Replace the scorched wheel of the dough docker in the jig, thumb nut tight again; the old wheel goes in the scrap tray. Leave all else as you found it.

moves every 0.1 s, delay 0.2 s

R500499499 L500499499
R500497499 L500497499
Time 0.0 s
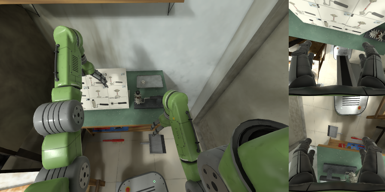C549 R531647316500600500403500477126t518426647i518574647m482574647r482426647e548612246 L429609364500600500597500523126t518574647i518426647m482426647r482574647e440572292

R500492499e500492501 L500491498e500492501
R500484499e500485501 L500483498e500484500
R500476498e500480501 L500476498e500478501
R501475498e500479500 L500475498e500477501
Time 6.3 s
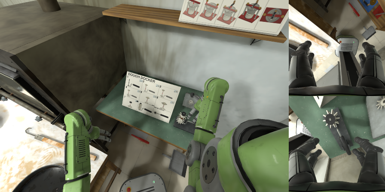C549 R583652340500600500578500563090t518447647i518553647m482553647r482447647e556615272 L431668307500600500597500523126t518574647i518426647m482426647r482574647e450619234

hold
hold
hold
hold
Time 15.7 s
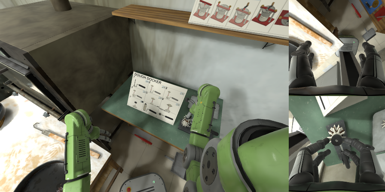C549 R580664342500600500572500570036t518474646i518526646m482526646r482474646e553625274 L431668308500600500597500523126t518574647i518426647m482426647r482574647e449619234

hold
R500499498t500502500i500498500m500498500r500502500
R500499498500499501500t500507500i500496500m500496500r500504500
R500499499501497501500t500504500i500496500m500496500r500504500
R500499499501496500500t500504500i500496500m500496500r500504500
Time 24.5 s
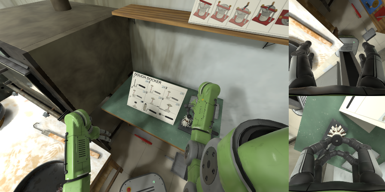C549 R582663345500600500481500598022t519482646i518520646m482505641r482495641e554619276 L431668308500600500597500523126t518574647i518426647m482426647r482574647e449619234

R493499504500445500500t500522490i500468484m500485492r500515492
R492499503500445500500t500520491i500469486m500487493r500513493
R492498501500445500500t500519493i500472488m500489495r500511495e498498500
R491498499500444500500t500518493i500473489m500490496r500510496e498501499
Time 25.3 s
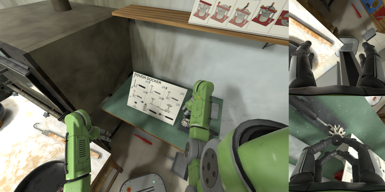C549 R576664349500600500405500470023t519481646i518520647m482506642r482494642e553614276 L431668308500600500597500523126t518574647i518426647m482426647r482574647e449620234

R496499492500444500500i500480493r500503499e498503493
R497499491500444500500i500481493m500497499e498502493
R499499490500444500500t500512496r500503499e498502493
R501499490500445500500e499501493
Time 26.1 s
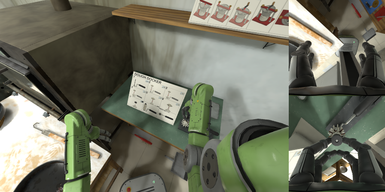C549 R573663343500600500540500408024t519481647i518520647m482506642r482493642e551616270 L431668308500600500597500523126t518574647i518426647m482426647r482574647e449619234

R507499495500448499500t499510496r500499500e501499498
R504499497500468499500t499512496i500483494m500498499r500502499e500499499
R501499498500489500500t500514495i501480492m500495498r500505498
Rt500515494i500477491m500493497r500507497
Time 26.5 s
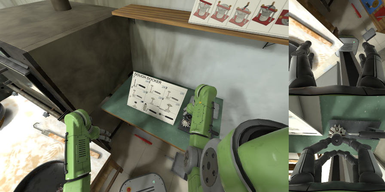C549 R576663340500600500594500467024t519481647i518520647m482507642r482493642e551616269 L431668308500600500597500523126t518574647i518426647m482426647r482574647e449619234

R500499499i500478491
Rt500511496i500483494m500496498r500504498
Rt500504499i500494499m500499500r500501500
R500499499500502500500t500499500i500501500m500501500r500499500
R499499499500506500500t500499500i500501500m500502500r500498500
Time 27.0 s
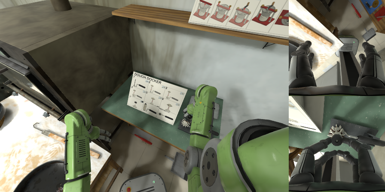C549 R576663340500600500597500476024t518481647i518520647m482506642r482494642e551616269 L431668308500600500597500523126t518574647i518426647m482426647r482574647e449619234

R498500499500513500500t500498500i500502500m500502500r500498500
R495500501500531500500t500498500i500502500m500503500r500497500
R493499503500548500500t500495499i500505499m500509501r500491501
R494499505500555500500t500495499m500513503r500487503
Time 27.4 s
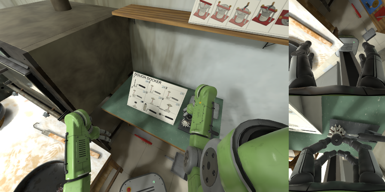C549 R576663340500600500592500461029t518478647i518523647m482508642r482491642e551616269 L431668308500600500597500523126t518574647i518426647m482426647r482574647e449619234

R495499506500557500500t500497500i500502500m500513504r500488504
R496499507500557500500m500509503r500491503
R498500508500557500500t500501500m500506501r500495501
R500500507500557500500m500503501r500497501e502504509
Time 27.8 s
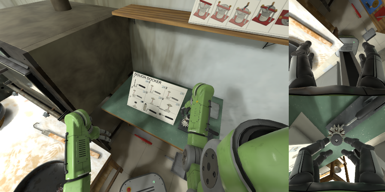C549 R573663343500600500533500406038t518473647i518527647m482521645r482479645e551620272 L431668308500600500597500523126t518574647i518426647m482426647r482574647e449620234

R502499507501557500500e502500507
R504499507501557500500m500501501e503499507
R506499505500557500500r500499500e503500507
R507499504500557500500e504500506
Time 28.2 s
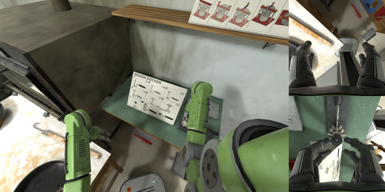C549 R574663347500600500449500414036t518474646i518526647m482525647r482475647e552623275 L431668308500600500597500523126t518574647i518426647m482426647r482574647e449619234

R507500503500557500500e503500505
R508499501500557500500e503500504
R509499499500557500500e503502503 Le500499500
R508499497500557500500e503501500
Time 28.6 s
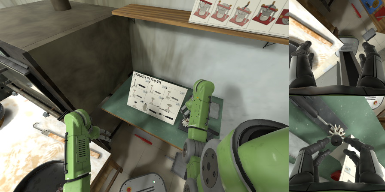C549 R577662349500600500402500483036t518474646i518526647m482526647r482474647e554622278 L431668308500600500597500523126t518574647i518426647m482426647r482574647e449619234

R507499496501557500500e502499498
R507499494501557500500e501498496
R506499492500557500500e501500496
R504499491500558501500e500501495
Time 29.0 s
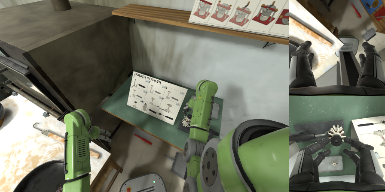C549 R580663348500600500423500564036t518474646i518526647m482526647r482474647e555622279 L431668308500600500597500523126t518574647i518426647m482426647r482574647e449619234

R502500491500558501500e499502494
R500499491500557500500e498501493
R499499490500557500500e497501492
R497499490500557500500e497500493
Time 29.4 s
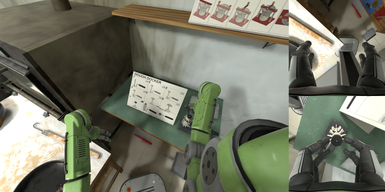C549 R582663345500600500499500600036t518474646i518526647m482526647r482474647e555623276 L431668308500600500597500523126t518574647i518426647m482426647r482574647e449619234

R496500492500553500500e497501494
R497500495500533500500
hold
R499499499500502500500
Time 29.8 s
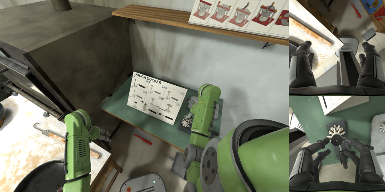C549 R581663342500600501571499571036t518474646i518526647m482526647r482474647e553623273 L431668308500600500597500523126t518574647i518426647m482426647r482574647e449619234

hold
R500499499
Rt500502500i500496500m500496500r500503500
R500500499500499500500t500505500i500494500m500494500r500505500
Rr500505500
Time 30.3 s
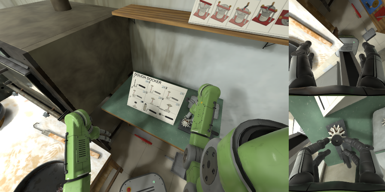C549 R581663341500600500574500567036t518474646i518526647m482526647r482474647e553624273 L431668308500600500597500523126t518574647i518426647m482426647r482574647e449619234

R501499499500498501500t500505500i500494500m500494500r500505500
R501499499500496501500t500505500i500499500r500505500
R501499500500494500500t500505498i500491497m500492497r500507498
R501500500500491499500t500515494i500476490m500479490r500521491
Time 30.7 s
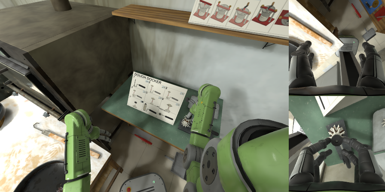C549 R581663341500600500573500569027t518479647i518521647m482520647r482479647e553624273 L431668308500600500597500523126t518574647i518426647m482426647r482574647e449619234

R501500501500483500500t500524488i500463480m500468481r500532482
R502499502500474500500t500526487i500462479m500472483r500528483
R502499504501461500500t500527487m500478488r500522488
R502498506501450500500t500526488i500463480m500479489r500521488
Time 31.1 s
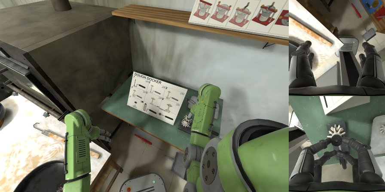C549 R581663342500600500560500580023t519480646i518519646m482505641r482494641e554623274 L431668308500600500597500523126t518574647i518426647m482426647r482574647e449619234

R501498507500445500500m500480489
R499499508500444500500t500525489i500464482m500481489r500520489
R497499507501444500500t499524490i500465483m500482490r500519490
R495498506501444500500t499523490i500466484m500483491r500518491
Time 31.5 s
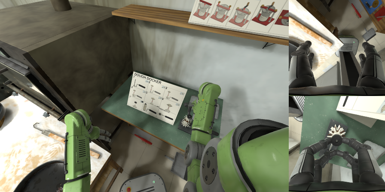C549 R582663345500600500495500600022t519481646i518519646m482504641r482494642e554619276 L431668308500600500597500523126t518574647i518426647m482426647r482574647e449619234

R494498505501445500500t500522490i500467484m500484491r500517491
R492498504501444500500t500520491i500469485m500486492r500515492
R492499502501444499500t500519492i500471487m500488493r500513493
R491499501500445500500t500518493i500472488m500489495r500512494e498496499
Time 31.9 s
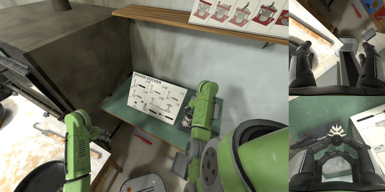C549 R580663348499600500422499563023t518481646i518520647m482504641r482494642e554616277 L431668308500600500597500523126t518574647i518426647m482426647r482574647e449619234

R491498499500444500500t500517493i500473488r500511494e498500499
R492499497500444500500i500474489m500490495r500511495e497501497
R493499495500444500500t500517493m500490495r500510495e497502495
R493499494500444500500t500516494i500475490m500491496r500509496e497503494
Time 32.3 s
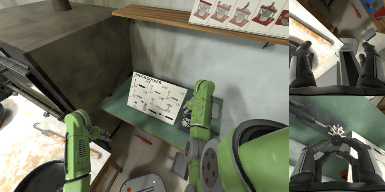C549 R577663349500600500401500483023t519481646i518520647m482505642r482494642e553614277 L431668308500600500597500523126t518574647i518426647m482426647r482574647e449619234

R494499492501444500500i500476490e497502493
R496499491501444500500m500492496e497501493
R498499491500444500500t500515494i500477491r500508496e498501493
R499499491500444500500m500493496e498503494
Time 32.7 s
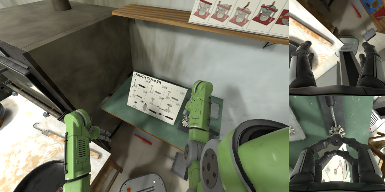C549 R574663347500600500447500415023t519481646i518520647m482505642r482493642e552614274 L431668308500600500597500523126t518574647i518426647m482426647r482574647e449619234

R501499491500444500500t500515495i500478492m500493497r500507497e499502494
R503499491500444500500m500494497e499501494
R505499491500444499500e499501495
R506499492500444499500t500514495i500479492r500506497e500502496
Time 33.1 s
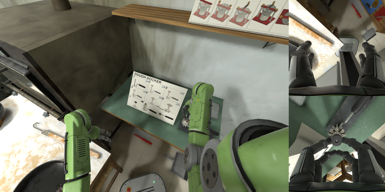C549 R573662343499600500528500404023t519480646i518520647m482505642r482493643e551615271 L431668308500600500597500523126t518574647i518426647m482426647r482574647e449619234

R507499494500444500500t500513495i500481493m500496498r500504498e501499498
R507499496500448500500t499512496i501483494m500498499r500503499e501498499
R505499498500467500500t499511496i501484494r500502499e501499500
R502499498500488500500m500499499e500500500
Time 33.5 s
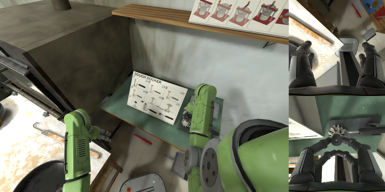C549 R576662341500600500591500457024t519480647i518519647m482505642r482493643e551615269 L431668308500600500597500523126t518574647i518426647m482426647r482574647e449619234

Ri501485495m500499500r500501499
Rt500511496i501485495r500502499
Rt500509497i500488496
R500499499500501500500t500503499i500496499m500499499r500501500
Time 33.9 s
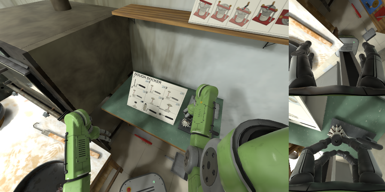C549 R577662340500600500599500486024t518480647i518520647m482506643r482492643e551615269 L431668308500600500597500523126t518574647i518426647m482426647r482574647e449619234

R499500499500502500500t500499500i500501500m500500499r500499500
R499500499500506500500t500499500i500501500m500501500
R498499500500513500500t500498500i500501500m500502500r500498500
R495499501500531500500t500498500i500502500m500503500r500497500
R493499502500548500500t500495499i500505499m500509501r500491501
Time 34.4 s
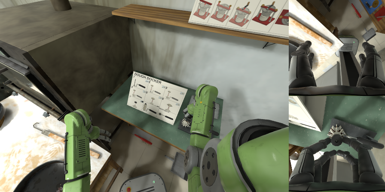C549 R577663340500600500598500481027t518478647i518521647m482507642r482491643e551615269 L431668308500600500597500523126t518574647i518426647m482426647r482574647e449619234

R493500504500555500500t500495500i500506500m500514503r500487503
R494500506500556500500t500498500i500503500m500514504r500488503
R496499506500557500500i500501500m500510503r500491502
R498499507500557500500m500506502r500495501
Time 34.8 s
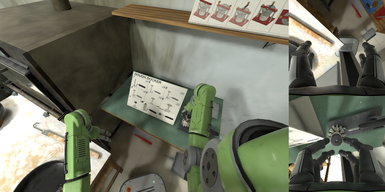C549 R574663342500600500569500427036t518473647i518525647m482515644r482484644e551619271 L431668308500600500597500523126t518574647i518426647m482426647r482574647e449619234

R499499507500557500500e502503509
R501499507500557500500m500502500e502499507
R503500507500557500500e502499507
R505499506500557500500e503499506
